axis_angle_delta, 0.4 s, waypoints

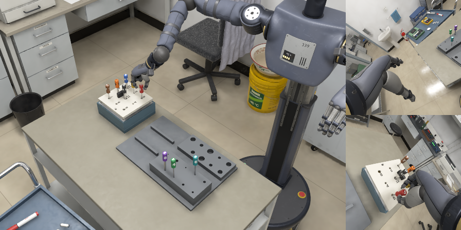R 411 -590 1027, -4 -1 -100, 38 -92 0, 15, tips 15 26 124, 15 68 126, 7 44 67, -10 41 60, -22 40 55. L 458 255 1341, 0 0 -100, -98 19 0, 96, tips 15 12 123, 21 -106 124, 4 -106 125, -13 -107 122, -28 -104 102. Base. Camera 1413 362 2143, -58 -44 -69, -60 80 0

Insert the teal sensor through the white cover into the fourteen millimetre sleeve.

right position: 0.0 0.0 1.1; gripper: 1.5; thumb: 0.0 0.0 0.0; index: 0.0 0.0 0.0; middle: -0.1 0.0 0.6; ring: 0.0 0.0 0.4; little: 0.0 0.0 0.3
left position: 0.0 0.0 0.0
base: 0.0 0.0 0.0
